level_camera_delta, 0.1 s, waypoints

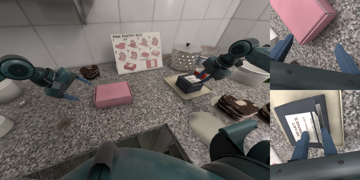R 380 303 429, -12 93 35, 30 37 -88, 26. L -255 295 322, 39 82 42, -61 57 -55, 85. Base. Head -15 42. Camera 411, 0 67 74, 100 0 0

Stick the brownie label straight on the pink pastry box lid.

R501501495500500500474 L500500500499500500500 B500500500 E499500
